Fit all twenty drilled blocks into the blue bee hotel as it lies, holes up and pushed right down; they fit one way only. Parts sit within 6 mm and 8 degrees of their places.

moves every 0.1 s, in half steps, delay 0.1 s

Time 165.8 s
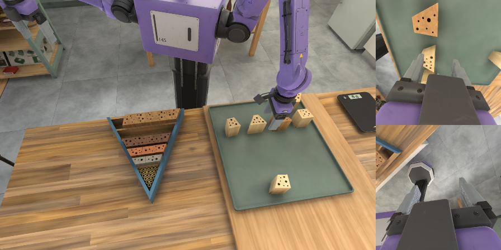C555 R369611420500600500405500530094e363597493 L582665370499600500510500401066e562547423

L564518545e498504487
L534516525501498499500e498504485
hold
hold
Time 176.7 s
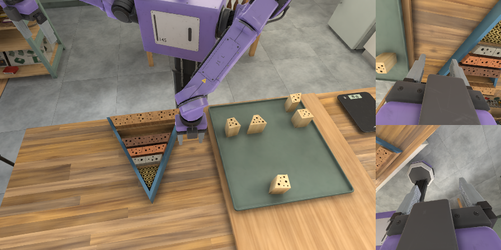C555 R369611420500600500405500530094e363597493 L507663342499600500403499478059e556563395

L628500446500422497500
L626502445501422499500
L628502443500420500500
L628502443500420500500e529514494
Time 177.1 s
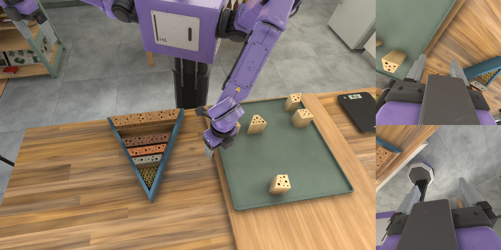C555 R369611420500600500405500530094e363597493 L529663333500600500424500435059e561564396

L629502444499420499500e528518490
L628504446500422497500e525522485
L628504446500424497500e522526482
L626504445499428499500
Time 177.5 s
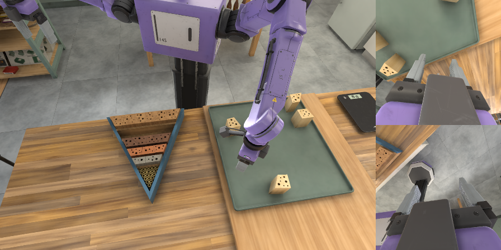C555 R369611420500600500405500530094e363597493 L551664323500600500463500407059e566568393

L626506445499440499500
L621508448499456499500
L600514459500474500500
L569520471
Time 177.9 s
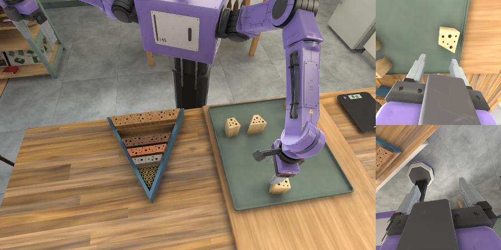C555 R369611420500600500405500530094e363597493 L573665313500600500497500400059e571575389

L539516484
hold
hold
hold
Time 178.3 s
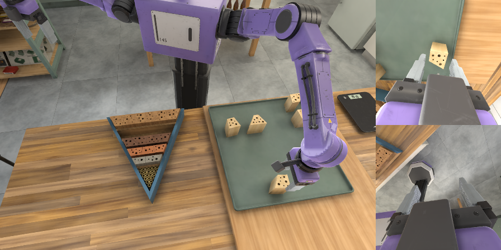C555 R369611420500600500405500530094e363597493 L580667311499600500500500400059e572579387

hold
L500514500
L500526500
L497534500
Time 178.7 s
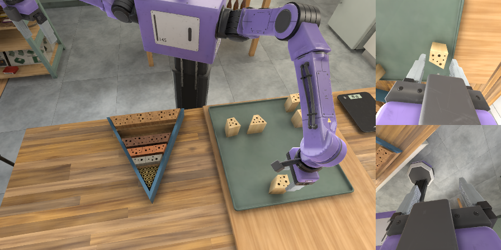C555 R369611420500600500405500530094e363597493 L580668311500600500500500400059e572580387

L497532500
L499524501
L499514501
hold
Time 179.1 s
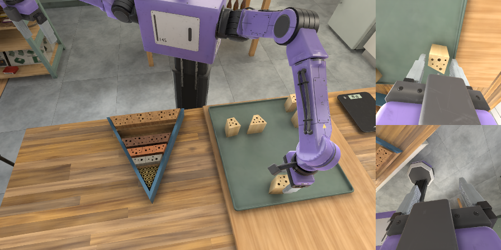C555 R369611420500600500405500530094e363597493 L579674311500600500500500400059e572581385

L500502500500500500460
L500500500500500500460
L500500500500500500460
L500500500500500500490
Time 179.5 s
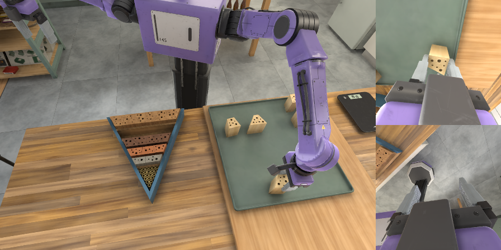C555 R369611420500600500405500530094e363597493 L579674311500600500500500400045e572582385

L500496500500500500490
L500480500500500500490
L500458500
L500430500e507472520
L499410501
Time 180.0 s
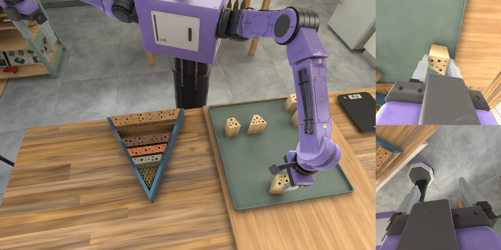C555 R369611420500600500405500530094e363597493 L579670311500600500500500400045e572579387

L489402506500502500500
L474408517500508500500
L443434532500528500500
L416462548500550500500
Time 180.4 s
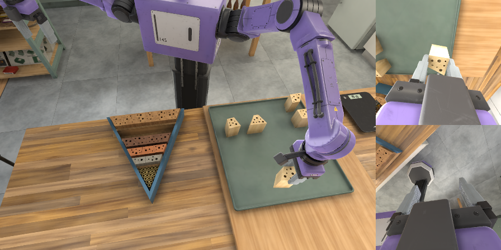C555 R369611420500600500405500530094e363597493 L578656312500600500498500400045e572573391

L399482557501572499500e496454543
L395490561501588499500e505464539
L395494561500596500500
L397496560501598501500
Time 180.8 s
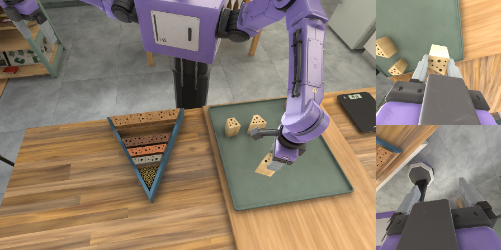C555 R369611420500600500405500530094e363597493 L562650320501600500462500408045e571565398

L397496560501598501500
L397496560501598501500e508492515
L394498560501598501500e510496509
L397498560501596501500e507500504
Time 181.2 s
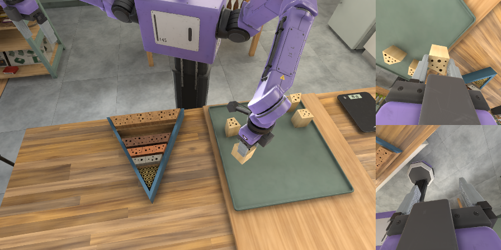C555 R369611420500600500405500530094e363597493 L544650331500600500416500445045e572561403

L397498560500596500500e500502497
L397500560500596500500e495504493
L397500560501598501500e491508486
L397500560501596501500e486510482
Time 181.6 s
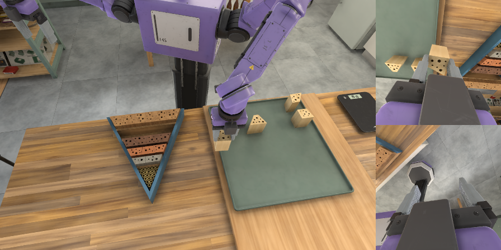C555 R369611420500600500405500530094e363597493 L524650343501600500400501509045e571561402

L397502560501596501500e482510478
L397502560500596500500e473512476
L397502560501596501500
L397504560501596501500
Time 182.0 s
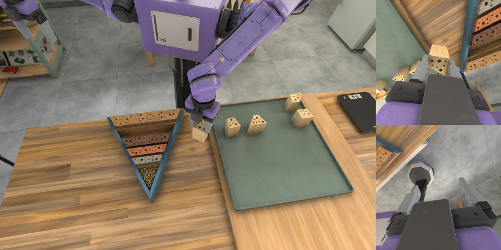C555 R369611420500600500405500530094e363597493 L505650353501600500422501563045e567563398

L397504560501596501500
L397508560501592501500
L402514557500574503500e443518470
L412522549500552503500e442518474
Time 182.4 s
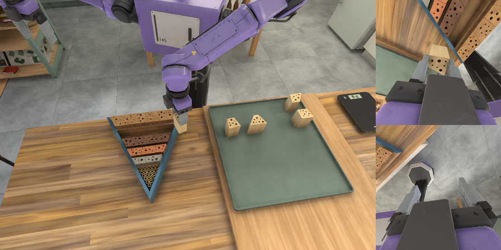C555 R369611420500600500405500530094e363597493 L487651363501600500469500595045e558566393

L438532535500528503500e452516481
L463536520e464516486
L485528508500502500500e481510491
hold
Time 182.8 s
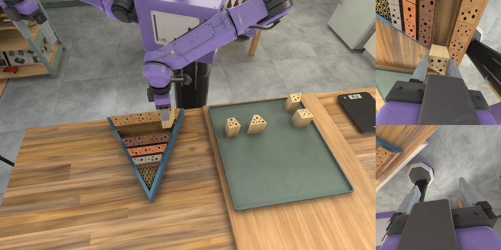C555 R369612420500600500405500530094e363597493 L477657369500600500486500599045e551568391

hold
hold
hold
L501506501
L501516501
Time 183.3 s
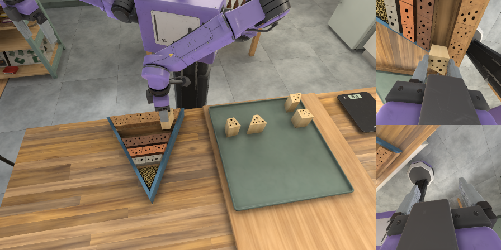C555 R369611420500600500405500530094e363597493 L477658369500600500486500599045e550568390

L501526501
L503532500
L501536499
L500536500
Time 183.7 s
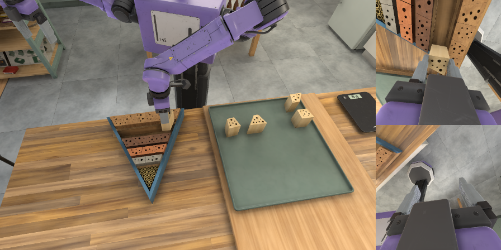C555 R369611420500600500405500530094e363597493 L477661370500600500486500599045e549569390

L500530500
L501526501
L504528501
L507534501
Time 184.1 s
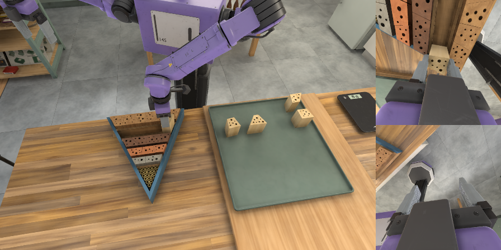C555 R369611420500600500405500530094e363597493 L477668369500600500486500599045e547572388

L507536501e498518487
L504536501
L501532501
L501526501
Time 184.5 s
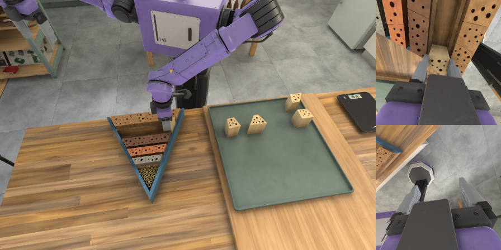C555 R369611420500600500405500530094e363597493 L478674370500600500486500599045e547575386

L501516501499500501500
hold
hold
hold
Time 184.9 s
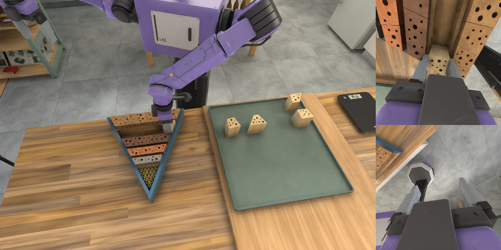C555 R369611420500600500405500530094e363597493 L478677370500600499486500599045e546575385

L500500500500500500510
L500500500501500499507
hold
L500500500500500500500
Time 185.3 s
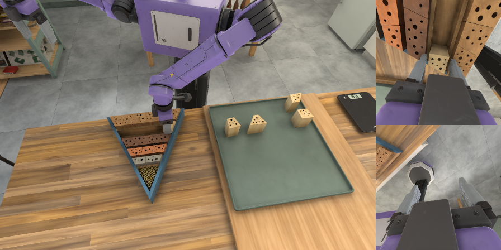C555 R369611420500600500405500530094e363597493 L478677370500600500486500599052e546575385

L500498500
L500490500
L501482501
L501482501
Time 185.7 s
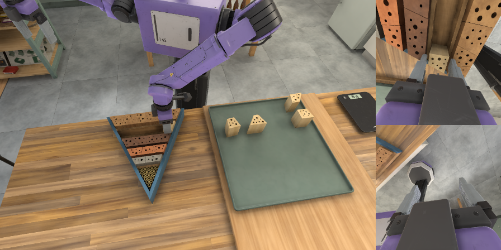C555 R369611420500600500405500530094e363597493 L478676370500600500486500599052e546575386

L500488500500500500474
L500502500
L501514499
L501520499
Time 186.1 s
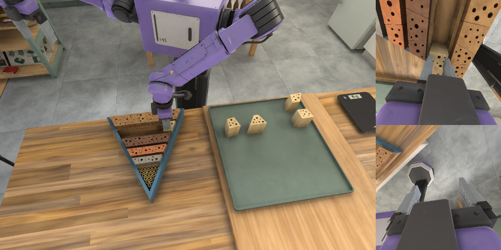C555 R369611420500600500405500530094e363597493 L478675370500600500486500599026e547574386

L500518500
L500510500
L500500500
L500484500
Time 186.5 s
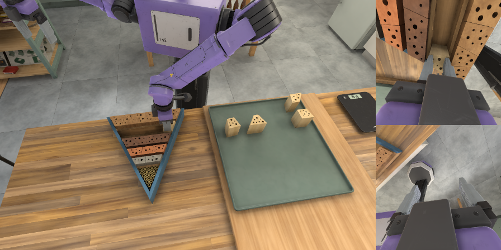C555 R369611420500600500405500530094e363597493 L478677370500600500486500599026e546575386

L506462497500498500533
L523438481500488500500e539478514
L546430461500476500500
L572444439500458500500
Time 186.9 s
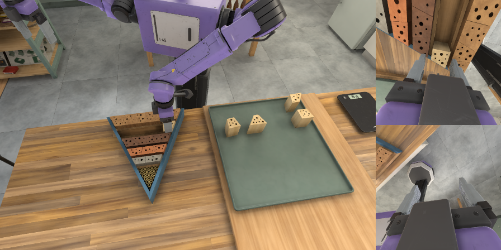C555 R369611420500600500405500530094e363597493 L481668367500600500480500598059e551572388

L590468425500442500500
L602488417500428500500e560494514
L608496417501422499500
L611496423501418499500
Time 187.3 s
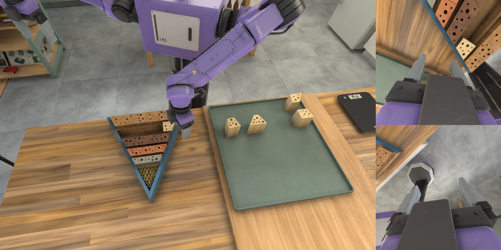C555 R369611420500600500405500530094e363597493 L498664353500600500444500583059e562570391

L616496430500418500500
L619496438500418500500e549496520
L625496443500418500500e551498522
L629498453500418497500e549496523
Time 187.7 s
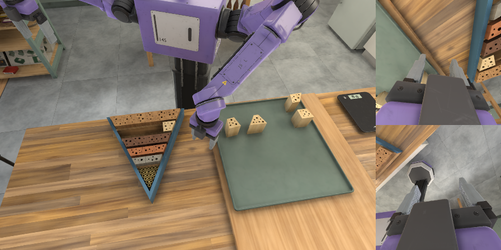C555 R369611420500600500405500530094e363597493 L518663342499600500411499545059e571569394

L631498463500418497500
L633500475500418497500
L634498487500418500500
L637500501500418500500e544490543
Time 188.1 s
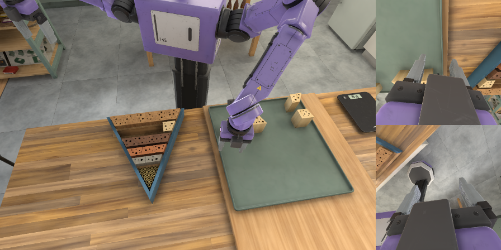C555 R369611420500600500405500530094e363597493 L539663336500600500400500503059e577568398

L636500511500418500500e543488548
L634500525500418497500e539484552
L632500536500418497500
L628502549501420499500
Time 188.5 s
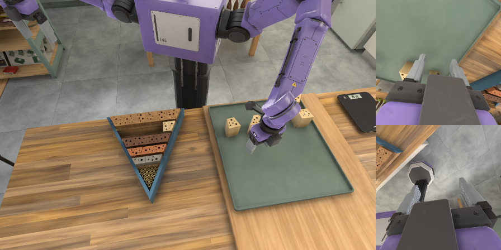C555 R369611420500600500405500530094e363597493 L562663339499600500411499455059e585566406

L623502558501418499500e497464554
L618502567501418499500e465452544
L615500575501418499500e439446534
L611500580500418497500e436452526
